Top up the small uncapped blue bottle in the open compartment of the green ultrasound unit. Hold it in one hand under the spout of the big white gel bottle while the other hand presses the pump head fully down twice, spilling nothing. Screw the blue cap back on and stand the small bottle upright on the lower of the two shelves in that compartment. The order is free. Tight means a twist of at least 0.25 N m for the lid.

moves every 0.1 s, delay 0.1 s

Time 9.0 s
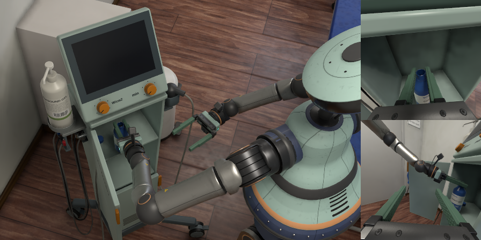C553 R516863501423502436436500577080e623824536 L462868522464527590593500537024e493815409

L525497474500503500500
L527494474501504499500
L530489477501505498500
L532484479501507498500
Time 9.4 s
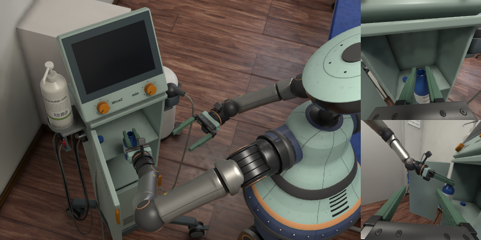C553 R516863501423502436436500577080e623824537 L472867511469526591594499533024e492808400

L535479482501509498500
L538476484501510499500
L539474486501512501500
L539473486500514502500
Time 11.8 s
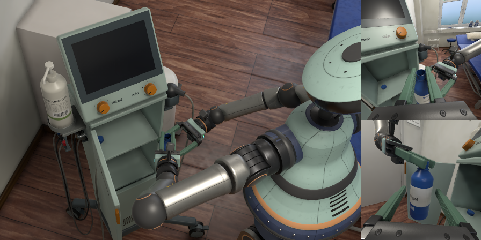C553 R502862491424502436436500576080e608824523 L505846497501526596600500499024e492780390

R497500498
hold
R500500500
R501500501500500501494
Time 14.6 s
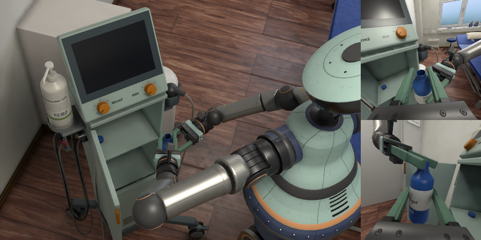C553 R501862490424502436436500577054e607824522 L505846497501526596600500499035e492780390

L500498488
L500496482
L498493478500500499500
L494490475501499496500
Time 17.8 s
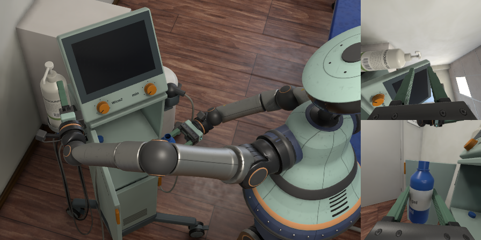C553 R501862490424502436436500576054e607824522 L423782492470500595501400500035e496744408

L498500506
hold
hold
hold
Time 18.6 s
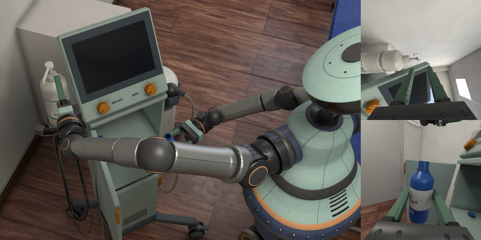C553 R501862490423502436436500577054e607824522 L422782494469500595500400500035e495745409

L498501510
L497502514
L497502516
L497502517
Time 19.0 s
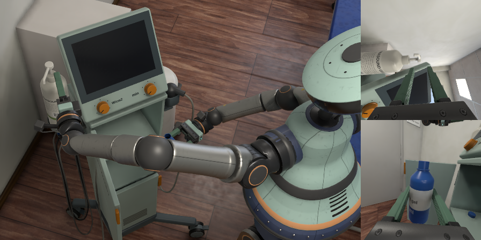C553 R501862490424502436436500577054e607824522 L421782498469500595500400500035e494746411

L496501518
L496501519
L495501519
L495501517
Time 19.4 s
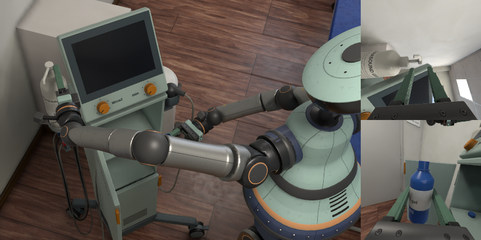C553 R501862490423502436436500577054e607824522 L419783506469500595500400500035e492748417

L495500517
L496500516
L497500512
L498500507
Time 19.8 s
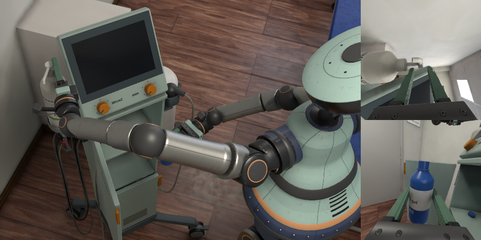C553 R501862490423502436436500577054e607824522 L417783515469500595500400500035e490751424

hold
hold
L500500500
hold
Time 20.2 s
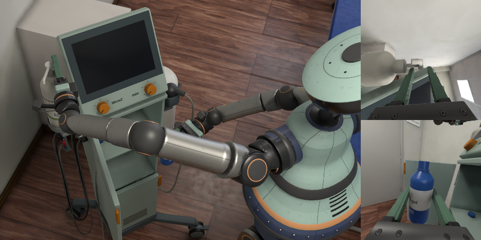C553 R501862490424502436436500577054e607824522 L417783516469500595500400500035e490751425

L500500500500500500489
L500499499
hold
L499499499
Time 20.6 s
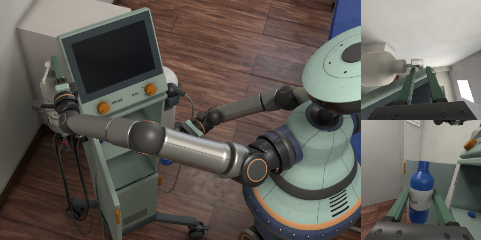C553 R501862490424502436436500576054e607824522 L417783516469500595500400500024e490751425

L498499498
L498499498
L499499499
hold
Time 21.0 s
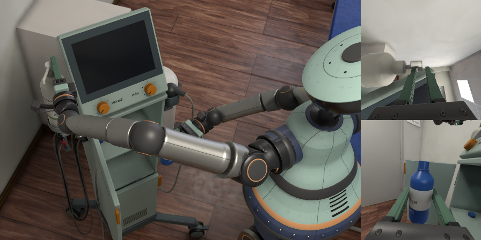C553 R501862490424502436436500576054e607824522 L416783515469500595500400500024e490751425

hold
L500500500500500500476
hold
hold
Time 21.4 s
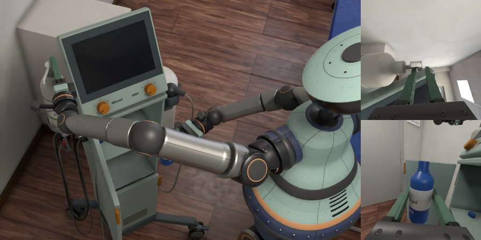C553 R501862490424502436436500576054e607824522 L416783515469500595500400500018e490751425

hold
hold
hold
hold
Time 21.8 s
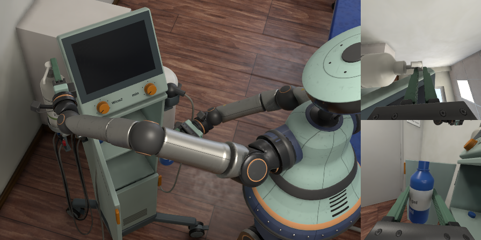C553 R501862490424502436436500576054e607824522 L416783515469500595500400500011e490751425

L500498500
hold
hold
L501494499
L501490499
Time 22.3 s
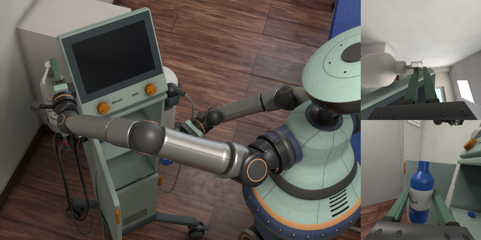C553 R501862490424502436436500576054e607824522 L416783515469500595500400501011e490751425

L501482500
L503473500
L504469497
L506470492
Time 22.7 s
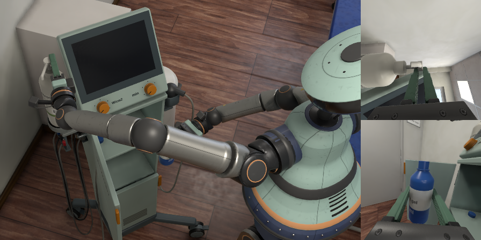C553 R500862490424502436436500576054e607824522 L416777515469502595499400502011e491748425

L510476484
L515482474
L519488464e513486469
L522491459e517486466
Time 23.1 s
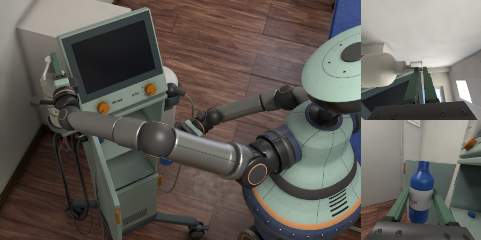C553 R500862490424502436436500576054e607824522 L421769504469502595499400501011e497740414

L524493457e519488465
L523494459e519490469
L515494474e512494482
Re497495501 Le503499494
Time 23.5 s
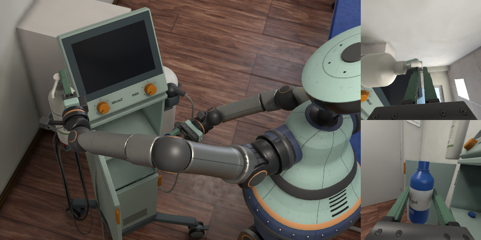C553 R501862490424502436436500576054e607824522 L429768488469501595499400501011e504735403

L503496500
L510496490
R502500500499501500500 L522495477
R504501499499502499500 L531494479e522491478
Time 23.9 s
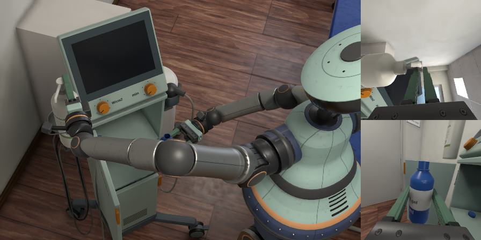C553 R500862490423502436436500577054e607823522 L433768483469501595499400500011e509733398

R506503500498503499500 L536495491e521499472
R506505501497503498500 L539497505e518509466
R506506501497504498500 L542497514e513514468
R507505500497504498500 L545497518e512511475
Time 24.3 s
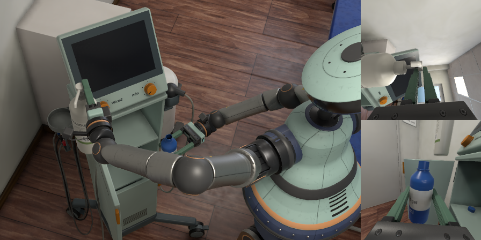C553 R502864490421502439439504579054e610824524 L447767482468501595500400501011e516733389

R508506501497504498500 L544497518e508512480
R507506501497504498500 L539504517e501521479
R505504500498504498500 L533511514502500501500
R503503500498502499500 L524523510503499501500
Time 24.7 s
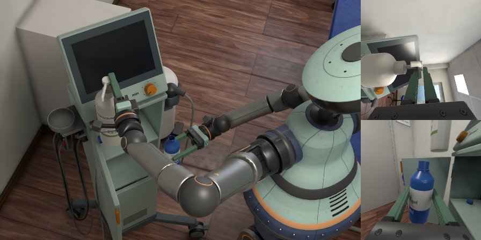C553 R505867491417502445445510583054e615828527 L465770490468499595500400499011e518742377

R502501500499501500500 L517532507503498501500
L510541504502496501500
R501499499 L506545502502495502500e473518513
L506546502503495502500e469526515
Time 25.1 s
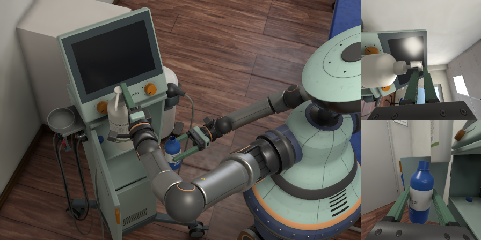C553 R505868491416502446446511584054e616828527 L470785492464496593501400496011e512747379

R502500500499500500500 L508543503504495501500
R503501500499501500500 L513539506504494501500
R504503500498502499500 L518535509503492501500
R505504501498503498500 L523531513503491501500
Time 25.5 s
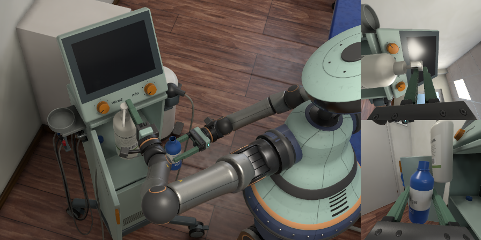C553 R506869491415502447447512584054e617829527 L474804494455491589502400491011e499761385

R506504501497504498500 L526527515503490501500
R506505500497504498500 L528525516503489501500
R507506500497504498500 L530525517503489501500
R505505501497504499500 L528524517503489501500
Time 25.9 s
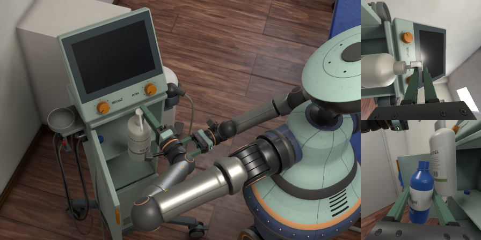C553 R509872491412503452453518587054e622832527 L486819502440488579504401489011e491799396

R503505502497504499500 L525522517503490502500
R498504504498503499500 L519519518503492502500
R492502506498502499500 L511516518502495501500
R487500508 L503510517502497501500
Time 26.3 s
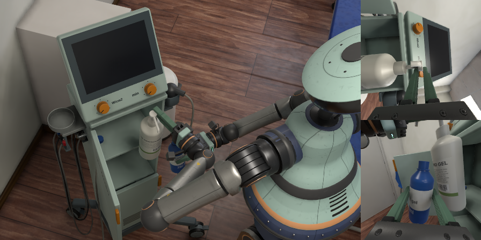C553 R508874493410503456458522588054e623834526 L494828508430486570507401487011e496820406

R485500509500501500500 L497506514501499501500
R488499507 L496502511
R492499504e488494497 L497500507
R496499502e492495499 L499498503
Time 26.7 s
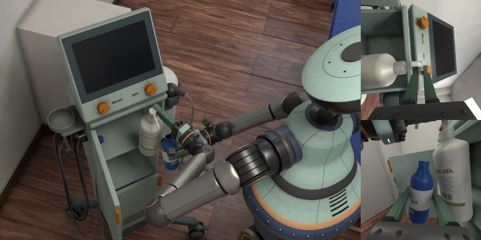C553 R503874496410503457458522588054e616832522 L492832514429486569507401486011e499826412

hold
R501498500
hold
L500497500501500502500
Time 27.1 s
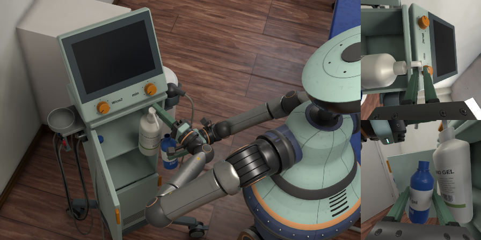C553 R502874497410503457459522588054e615831522 L492832515429486569507401487011e499827413

hold
hold
hold
hold
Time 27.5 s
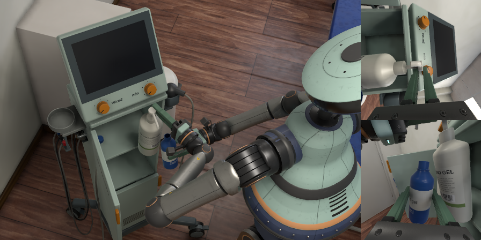C553 R502874497410503457459522588054e615831522 L492832515429486569507401487011e499827413

L502496499
hold
hold
hold
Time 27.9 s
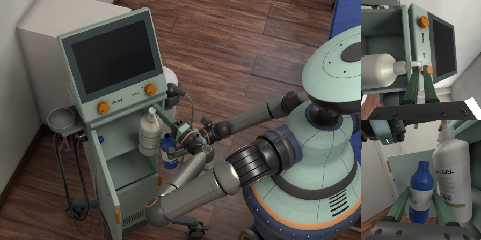C553 R502874497410503457459522588054e615831522 L492832514429486569507401487011e499827413

R499497499 L500497501502499502500
R496494499 L500497502
R491490498 L499497503501500502500
R488488498500500501500 L498498503501500502500
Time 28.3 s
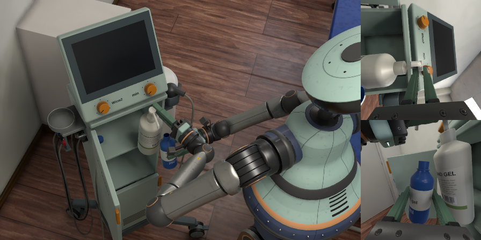C553 R500872496410503457458522588054e613830522 L492832515429485569508401486011e500827414

R487487497 L497498504501500503500
R487487497500500502500 L498499504501500503500
R488489498 L499500503
R490490498 L500502502
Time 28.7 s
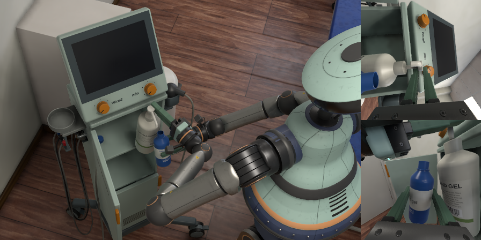C553 R495868495410501457458521588054e610828520 L491833517429483568510401486011e500828414

R493492499 L500502501
R495494499 L500502501
R496495499 L500501500
R498496499 L501500500
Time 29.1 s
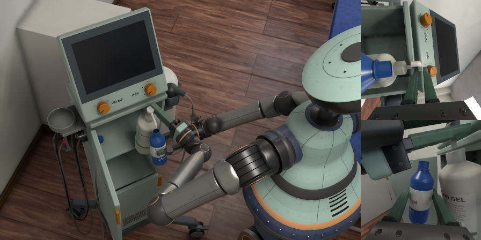C553 R492865495410501457458522588054e607826518 L490835518429483569510401486011e500829415

R499498499501500501500
hold
hold
R501499500
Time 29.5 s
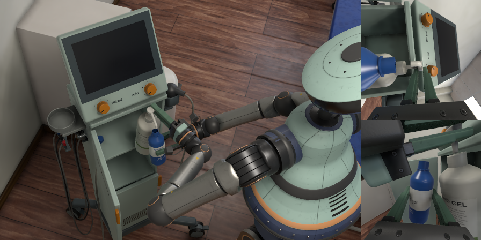C553 R491865495410501457458520588054e606826517 L491835518429483569510401486011e501829415

hold
L500499500
L500501500
L499505501
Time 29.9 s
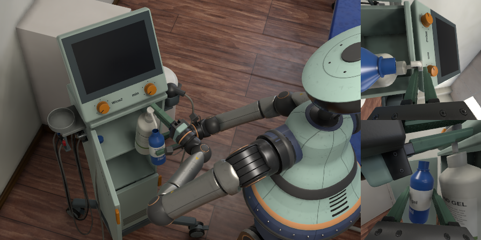C553 R491864495410501457458520588054e606826517 L491835518429483568510402486011e501829415

L499509502500500500500
L498513502
L498515502
L498515502499500499500
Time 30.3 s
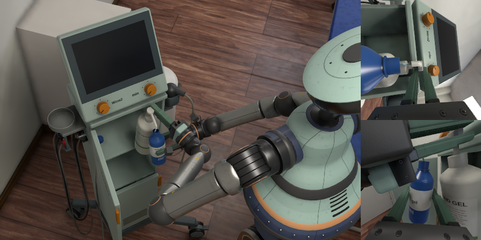C553 R491864495410501457458520588054e606826517 L490837518429482568511402485011e501830416

L498515502
L497514501
hold
hold
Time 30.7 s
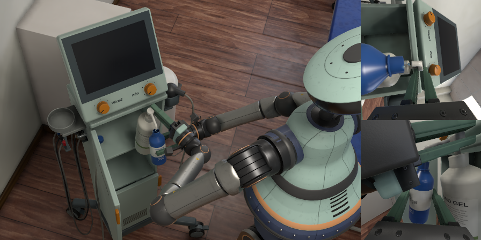C553 R492864494410501457458520588054e606826517 L491838519429481568512402485011e502831417

hold
hold
hold
hold
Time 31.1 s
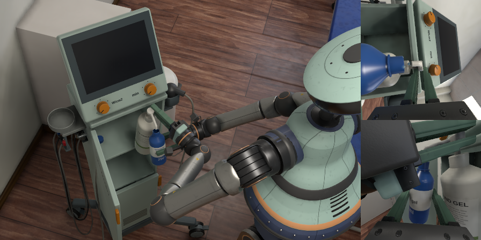C553 R491864494410501457458520588054e606826517 L491838519429481568512402485011e502831417

hold
hold
hold
R498501503
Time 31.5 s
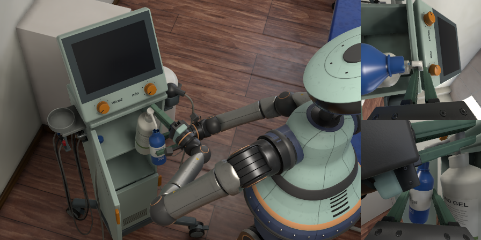C553 R491864494410501457458520588054e606826517 L491838519429481568512402485011e502831416

R498501504
R498501503
R497500503 L497515501
L497517501498500498500
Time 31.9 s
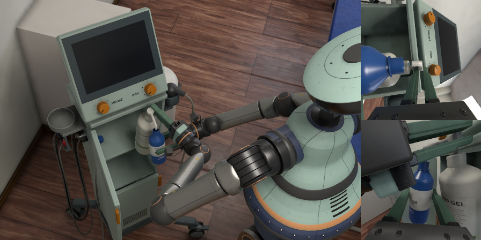C553 R491864496410501457458520588054e605826516 L491838519429481568512402485011e502831416

R498501502 L497518501
L497520501
L497521501
L497522501497500497500
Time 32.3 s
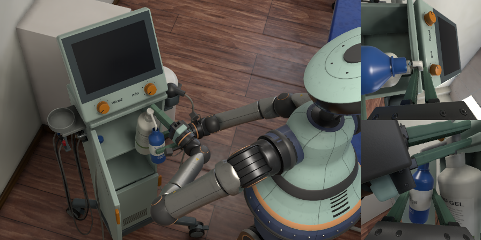C553 R491864496410501457458520588054e604826515 L490839519429480568512402484011e502831417

hold
hold
hold
hold
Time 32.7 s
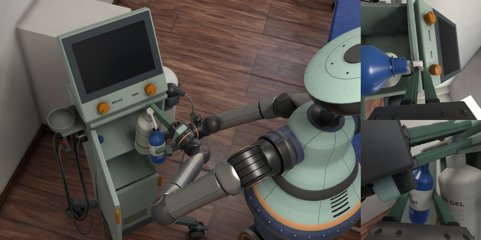C553 R491864496410501457458520588054e604826515 L490838519429480568513402484011e503832417

hold
hold
R498501501 L497519500
L498516499
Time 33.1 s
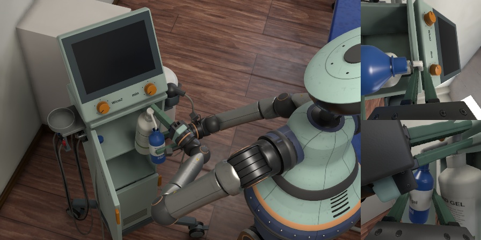C553 R491864496410501457458520588054e605826515 L490838519429480568513402484011e503832417

R499501500 L498510499497500497500
L498504498498500498500
R500500500 L499499498
R500500499 L499497498499500499500
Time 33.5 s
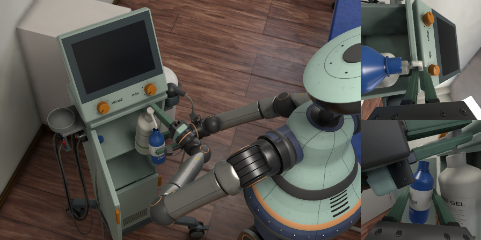C553 R491865496410501457458520588054e605826516 L491836518429481568511402485011e502831416

L499496498499500500500
L500497499
L500497499500500501500
R501499499
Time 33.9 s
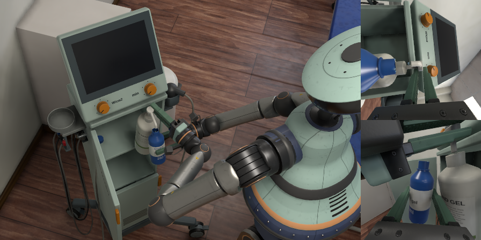C553 R491865496410501457458521588054e605826517 L490835518429483568511402486011e501830415

hold
L501497500
hold
L501498501
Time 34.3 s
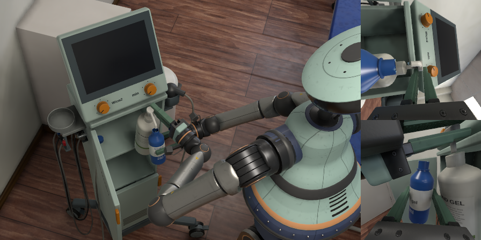C553 R491865495410501457458521588054e606826517 L490835518429483568511402486011e501830415

L500501501
R500499500 L500504501
L499508501500500500500
L499512501
